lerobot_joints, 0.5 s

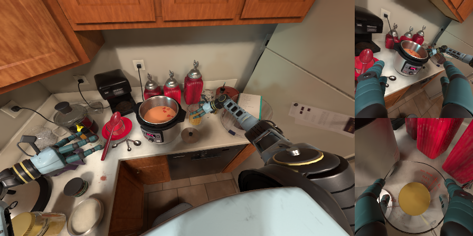R joints 32 43 -24 48 95 -52 20, 609 -413 117, 59 42 -69, 58 -81 0, 112, tips 20 -65 131, 19 68 130, -19 63 131, -19 -61 132. L joints -4 22 15 125 -97 74 -111, 458 172 349, 50 -81 -30, -70 -58 41, 112, tips 19 66 131, 19 -66 131, -19 -66 131, -19 66 131. Torso joints 943. Base. Head -25 49. Camera 123 -33 730, 59 -27 -76, -42 -91 0
{"right_j1.pos": 31.6, "right_j2.pos": 43.4, "right_j3.pos": -24.4, "right_j4.pos": 48.5, "right_j5.pos": 94.9, "right_j6.pos": -51.8, "right_j7.pos": 19.9, "right_grip.pos": 100, "right_thumb_x.pos": 19.5, "right_thumb_y.pos": -65.0, "right_thumb_z.pos": 130.6, "right_index_x.pos": 18.6, "right_index_y.pos": 67.9, "right_index_z.pos": 129.5, "right_middle_x.pos": -18.6, "right_middle_y.pos": 63.4, "right_middle_z.pos": 131.3, "right_ring_x.pos": -18.6, "right_ring_y.pos": -61.3, "right_ring_z.pos": 131.6, "left_j1.pos": -4.5, "left_j2.pos": 22.2, "left_j3.pos": 14.9, "left_j4.pos": 125.4, "left_j5.pos": -96.7, "left_j6.pos": 74.0, "left_j7.pos": -111.1, "left_grip.pos": 100, "left_thumb_x.pos": 18.6, "left_thumb_y.pos": 66.1, "left_thumb_z.pos": 131.0, "left_index_x.pos": 18.6, "left_index_y.pos": -66.1, "left_index_z.pos": 131.0, "left_middle_x.pos": -18.6, "left_middle_y.pos": -66.1, "left_middle_z.pos": 131.0, "left_ring_x.pos": -18.6, "left_ring_y.pos": 66.2, "left_ring_z.pos": 131.0, "t1.pos": 943.0, "forward.pos": 0.0, "left.pos": 0.0, "turn_left.pos": 0.0, "pan.pos": -24.8, "tilt.pos": 49.2}

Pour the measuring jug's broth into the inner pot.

{"right_j1.pos": 31.5, "right_j2.pos": 48.5, "right_j3.pos": -24.7, "right_j4.pos": 57.8, "right_j5.pos": 93.4, "right_j6.pos": -53.7, "right_j7.pos": 28.6, "right_grip.pos": 91, "right_thumb_x.pos": 18.9, "right_thumb_y.pos": -45.6, "right_thumb_z.pos": 135.0, "right_index_x.pos": 18.6, "right_index_y.pos": 35.8, "right_index_z.pos": 136.0, "right_middle_x.pos": -18.6, "right_middle_y.pos": 28.5, "right_middle_z.pos": 135.3, "right_ring_x.pos": -18.6, "right_ring_y.pos": -27.3, "right_ring_z.pos": 134.6, "left_j1.pos": -4.8, "left_j2.pos": 22.1, "left_j3.pos": 15.1, "left_j4.pos": 125.7, "left_j5.pos": -96.6, "left_j6.pos": 74.1, "left_j7.pos": -111.1, "left_grip.pos": 100, "left_thumb_x.pos": 18.6, "left_thumb_y.pos": 66.1, "left_thumb_z.pos": 131.0, "left_index_x.pos": 18.6, "left_index_y.pos": -66.2, "left_index_z.pos": 131.0, "left_middle_x.pos": -18.6, "left_middle_y.pos": -66.2, "left_middle_z.pos": 131.0, "left_ring_x.pos": -18.6, "left_ring_y.pos": 66.2, "left_ring_z.pos": 131.0, "t1.pos": 943.1, "forward.pos": 0.0, "left.pos": 0.0, "turn_left.pos": 0.0, "pan.pos": -24.8, "tilt.pos": 49.2}
